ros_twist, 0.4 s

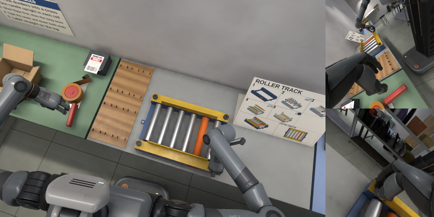R 317 -383 89, 0 0 -100, -100 0 0, 20, tips 16 28 123, 25 63 125, 6 65 124, -14 43 56. L 400 382 210, 1 0 -100, 0 100 0, 43, tips 17 -17 124, 26 -76 125, 6 -76 125, -13 -40 66. Base. Camera 121 -177 1221, 35 8 -93, 21 -98 -1

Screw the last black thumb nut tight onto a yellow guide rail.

right_twist: {linear: {x: -0.001, y: -0.001, z: -0.012}, angular: {x: 0.00, y: 0.00, z: -0.04}}
right_gripper: {position: 0.005}
right_thumb: {thumb_x: -0.001, thumb_y: -0.005, thumb_z: 0.003}
right_index: {index_x: 0.000, index_y: 0.003, index_z: 0.000}
right_middle: {middle_x: 0.000, middle_y: 0.000, middle_z: 0.000}
right_ring: {ring_x: 0.000, ring_y: 0.000, ring_z: 0.000}
left_twist: {linear: {x: 0.000, y: 0.000, z: 0.000}, angular: {x: 0.00, y: 0.00, z: 0.00}}
left_gripper: {position: 0.043}
left_thumb: {thumb_x: 0.000, thumb_y: 0.000, thumb_z: 0.000}
left_index: {index_x: 0.000, index_y: 0.000, index_z: 0.000}
left_middle: {middle_x: 0.000, middle_y: 0.000, middle_z: 0.000}
left_ring: {ring_x: 0.000, ring_y: 0.000, ring_z: 0.000}
cmd_vel: {linear: {x: 0.000, y: 0.000}, angular: {z: 0.000}}
